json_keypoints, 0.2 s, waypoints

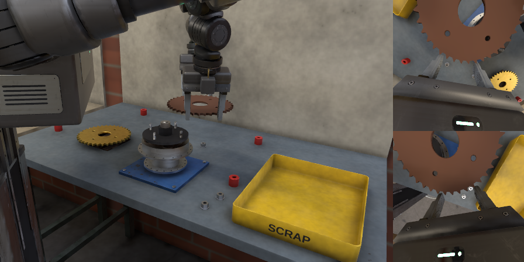R 409 -30 216, 2 17 -98, 99 -13 0, 71. L 435 164 216, -3 -18 -98, -99 14 0, 71. Base. Camera 217 -777 471, 21 91 -36, 98 -21 3
{"right": {"points": [406.5, -50.7, 333.8, 364.1, -23.8, 215.7, 454.1, -36.0, 215.5]}, "left": {"points": [438.6, 185.4, 334.3, 390.4, 170.1, 216.4, 480.0, 157.7, 216.1]}, "base": [0.0, 0.0, 0.000]}

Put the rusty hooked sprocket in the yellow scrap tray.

{"right": {"points": [406.1, -45.6, 335.5, 364.9, -14.8, 218.1, 454.3, -27.2, 218.1]}, "left": {"points": [437.6, 180.3, 335.5, 389.4, 161.5, 218.3, 478.5, 149.0, 218.2]}, "base": [9.3, 0.0, -0.007]}
